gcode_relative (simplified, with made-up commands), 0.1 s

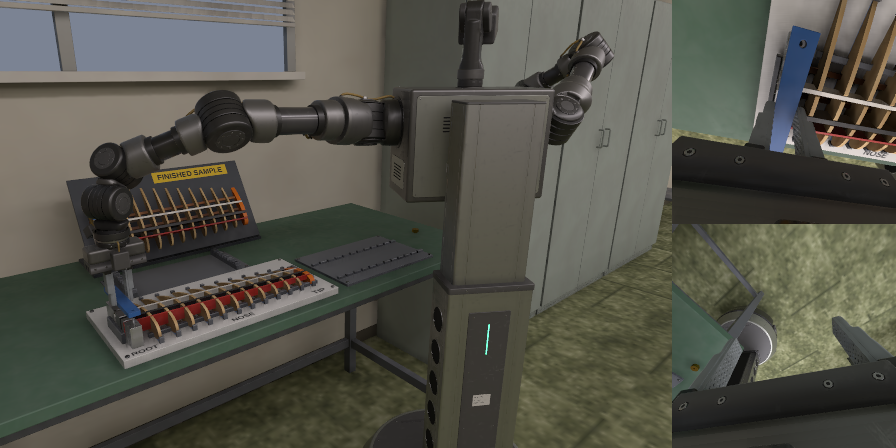R 492 -385 1029, 0 0 -100, 13 -99 0, 110. L -155 828 921, 0 0 -100, 53 -85 0, 23. Base. Camera -1174 512 1383, 95 -14 -29, -14 -99 0

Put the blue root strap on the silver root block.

T2 G91 G1 X0.6 Y0.1 Z-1.2 A0.0 B0.0 C0.0 S0.2
